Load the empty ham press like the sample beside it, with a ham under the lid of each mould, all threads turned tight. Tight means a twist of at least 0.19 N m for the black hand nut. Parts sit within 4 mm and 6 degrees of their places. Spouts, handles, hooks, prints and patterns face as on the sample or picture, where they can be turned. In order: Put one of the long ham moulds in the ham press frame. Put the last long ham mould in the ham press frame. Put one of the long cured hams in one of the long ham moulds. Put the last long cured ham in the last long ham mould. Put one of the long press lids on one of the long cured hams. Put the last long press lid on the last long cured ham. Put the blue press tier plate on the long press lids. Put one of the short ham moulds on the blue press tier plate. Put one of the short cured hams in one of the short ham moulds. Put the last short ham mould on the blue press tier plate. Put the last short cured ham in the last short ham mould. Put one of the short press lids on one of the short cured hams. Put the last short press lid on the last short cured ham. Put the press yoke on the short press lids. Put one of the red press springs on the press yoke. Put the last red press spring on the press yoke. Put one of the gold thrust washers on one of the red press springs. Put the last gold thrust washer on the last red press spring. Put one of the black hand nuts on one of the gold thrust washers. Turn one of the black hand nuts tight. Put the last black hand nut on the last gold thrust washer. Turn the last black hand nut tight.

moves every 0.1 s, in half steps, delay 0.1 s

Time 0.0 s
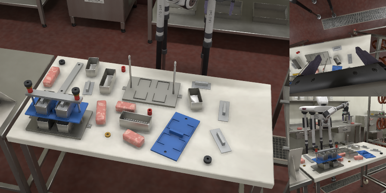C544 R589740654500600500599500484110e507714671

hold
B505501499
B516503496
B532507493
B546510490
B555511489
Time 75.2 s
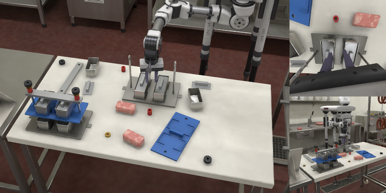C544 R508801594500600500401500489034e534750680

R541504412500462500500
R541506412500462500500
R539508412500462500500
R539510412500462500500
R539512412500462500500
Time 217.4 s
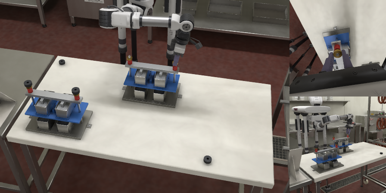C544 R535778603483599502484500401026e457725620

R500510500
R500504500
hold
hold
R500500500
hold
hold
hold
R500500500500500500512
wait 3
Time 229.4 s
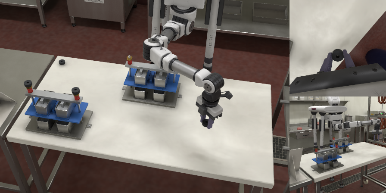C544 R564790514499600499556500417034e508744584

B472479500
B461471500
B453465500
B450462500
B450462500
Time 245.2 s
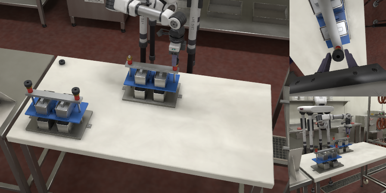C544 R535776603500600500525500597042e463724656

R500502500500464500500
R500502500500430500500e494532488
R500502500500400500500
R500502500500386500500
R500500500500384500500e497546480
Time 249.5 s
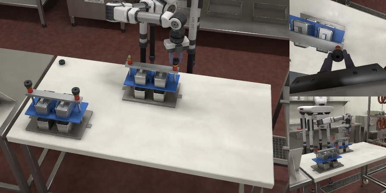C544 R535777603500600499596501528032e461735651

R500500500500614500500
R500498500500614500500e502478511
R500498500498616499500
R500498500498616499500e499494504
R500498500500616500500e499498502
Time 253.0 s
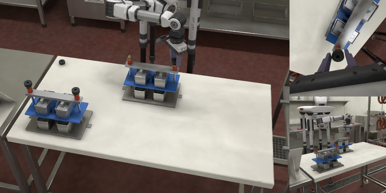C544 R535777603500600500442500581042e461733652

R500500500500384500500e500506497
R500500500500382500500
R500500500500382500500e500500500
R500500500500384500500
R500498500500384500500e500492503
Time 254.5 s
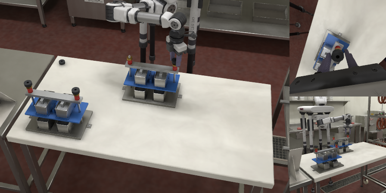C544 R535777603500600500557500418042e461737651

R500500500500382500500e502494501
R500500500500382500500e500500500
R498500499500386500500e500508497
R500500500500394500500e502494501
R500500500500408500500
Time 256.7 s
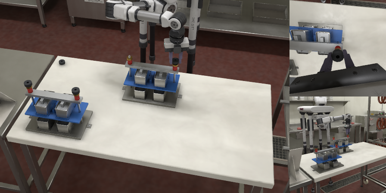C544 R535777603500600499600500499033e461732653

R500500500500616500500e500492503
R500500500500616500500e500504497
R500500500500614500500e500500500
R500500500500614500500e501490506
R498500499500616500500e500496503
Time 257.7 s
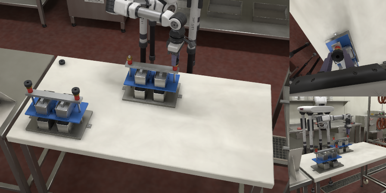C544 R535777603500600500452500412033e462727655

R498500499498614499500e497506500
R498498499500616500500e500496503
R500498500500616500500e500500500
R500498500498616499500e499498502
R498498499500616500500e498504499
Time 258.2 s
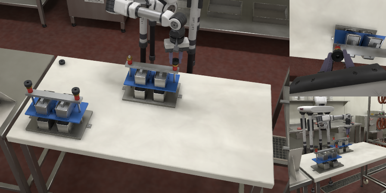C544 R535777603500600500400500496033e462727655

R498498499500616500500e502496501
R498498499498616499500e499502502
R498498499498616499500e499500502
R498498499500614500500e498504499
R498498499500614500500
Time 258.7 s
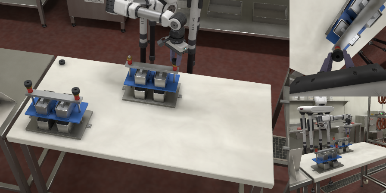C544 R535777603500600500446500584033e462728655

R498498499500606500500e505470513
R498498499499592502510
R498498499499556502500
hold
hold
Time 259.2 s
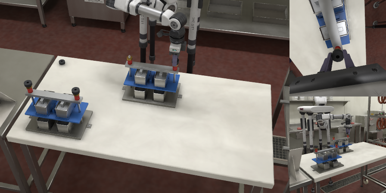C544 R536777603500600500525500597033e463722657

R500500500500498500500
R500502500500484500500
R500502500500462500500
R500502500500430500500e492532487
R502502501500402500500
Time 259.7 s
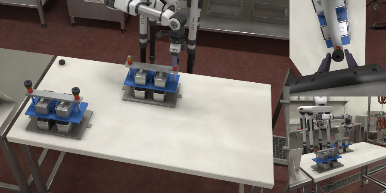C544 R535777603500600500514500599043e463723657

R502502501500386500500
R500500500500382500500e494548481
R500500500500384500500
R500500500500384500500
R500500500500384500500e499512494
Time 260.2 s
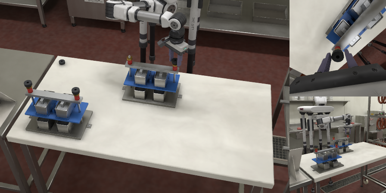C544 R535777603500600500427500568043e461735652

R502500501500382500500
R500500500499382502500e500498500
R500500500500384500500e502496501
R500500500500384500500e500502500
R500500500500384500500e499498502
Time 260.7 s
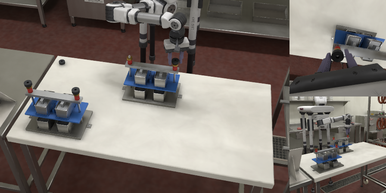C544 R535777603500600500404500471043e461737651

R500500500500382500500
R500498500500384500500e500494503
R500500500500384500500e500502500
R500500500500384500500e500494503
R502500501500382500500e500500500
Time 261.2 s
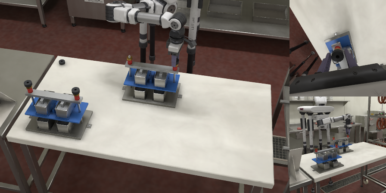C544 R535777603500600500477499403043e461737651

R500500500500382500500e501502498
R500500500500382500500e500498500
R500500500500384500500e500498500
R500500500500384500500e500492503
R500500500500384500500
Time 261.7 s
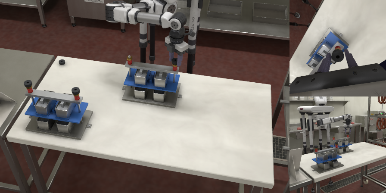C544 R535777603500600499573500432043e461737651

R498500499500384500500e502496501
R500502500500384500500e499500502
R500500500500392500500
R502500501500408500500
R501500498500444500500
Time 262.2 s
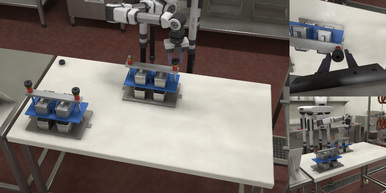C544 R535777603500600500596500527043e461738651

hold
hold
R500500500499500502480
hold
hold
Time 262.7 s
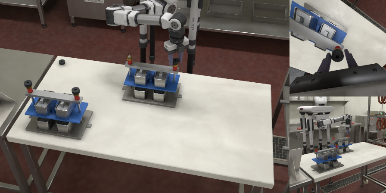C544 R535777603500600499587500550043e461740650

hold
hold
R500500500
hold
hold
R500500500501526498500
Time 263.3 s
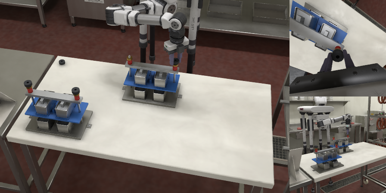C544 R535777603500600499587501550033e461740650

R500500500501554498500
R500500500500582500500
R500500500500600500500
R500500500500610500500
R500500500500612500500e504454518
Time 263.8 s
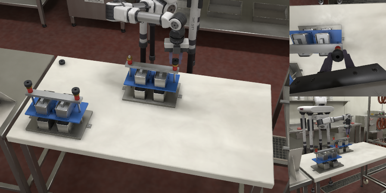C544 R535777603500600500599500489033e461735651

R500498500498612499500
R500498500498612499500e501476513
R500498500498612499500e499494504
R500498500498612499500e497504500
R500498500498612499500e499500502
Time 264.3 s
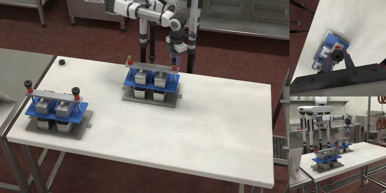C544 R535777603500600500544500410033e462728654

R500498500498612499500e499500502
R500498500498612499500e499500502
R500498500500612500500e498504499
R500498500500612500500e500500500
R500498500500612500500e501490506
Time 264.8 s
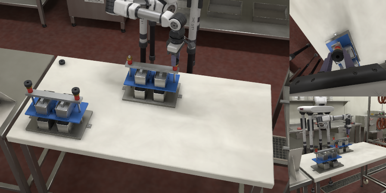C544 R535777603500600500457500410033e462728654

R500498500500604500500e500500500
R498498499499590502500
R498498499499566502500e500494503
R498498499500548500500e498506499
R498498499500536500500e497518493
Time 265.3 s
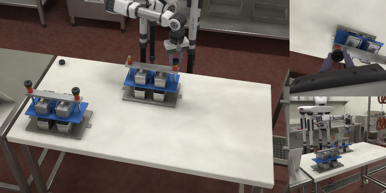C544 R535777603500600500403500475033e462727655

R498498499499534502500
R498498499499534502500
R498498499500534500500
R498498499500534500500e500492503
R498498499499534502500
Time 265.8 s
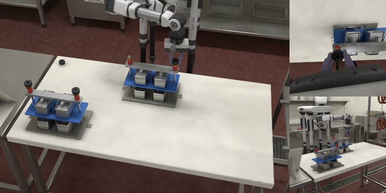C544 R535777603500600500400500506033e462728655

R498498499499534502500e500506497
R498498499500534500500e497518493
R498498499500534500500
R498498499500532500500
R500500500500494500500
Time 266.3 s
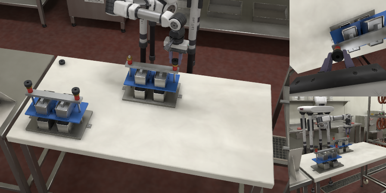C544 R535777603500600500406500535033e462729654

hold
hold
hold
hold
R500500500500508500500
R500500500500516500500
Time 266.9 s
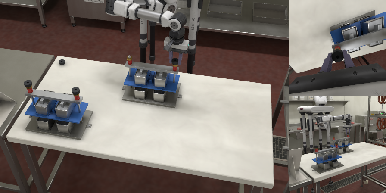C544 R535777603500600500405500531032e462729654

R500500500500514500500
R500500500500508500500
hold
hold
R500500500500502500513
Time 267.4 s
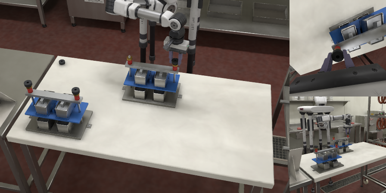C544 R535777603500600500407500538032e462728655

hold
hold
hold
hold
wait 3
R500484500
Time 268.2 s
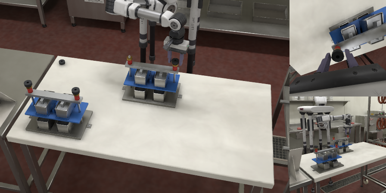C544 R536777603500600500408500538045e462728655

R497466500500498500500
R488446506500490500500
R475438511500482500500
R448448522500472500500
R422470533500466500510
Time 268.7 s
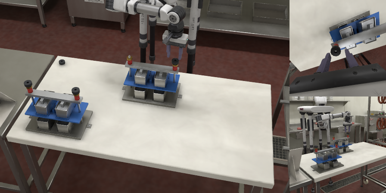C544 R533768604500600500405500532045e462725657

R406490541500464500500e443538562
R401502542500462500500e443544570
R401512542500460500500e448524586
R401516542500460500500e458502600
R401520542502460501500e465502600
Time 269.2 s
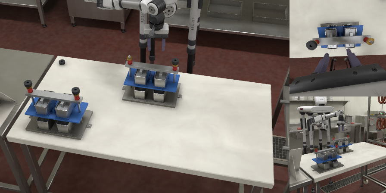C544 R510765614500600499400500500055e448732675

R401524542502460501500e472508598
R401526542500460500500e477512597
R402526543500460500500e483512596
R404528542500460500500e487516589
R404530542500460500500e495510585
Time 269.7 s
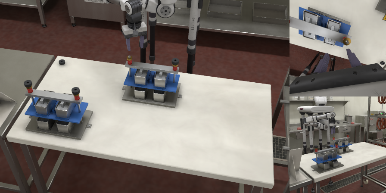C544 R484771624501600500406500465055e440734701

R404530542500460500500e499512580
R404532542500460500500e500520572
R404532542499460502500e506512571
R404534542500462503500e506514563
R404534542500460503500e503528554
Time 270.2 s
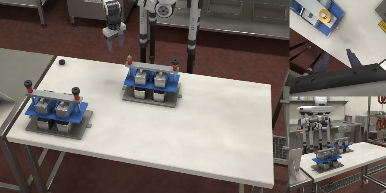C544 R459779635501600500425501434055e440738722

R405534540500460500500e505524551
R404536542500460500500e511508547
R405534543500460500500e510510541
R406534541499460502500e506524533
R405536540499460502500e501536523
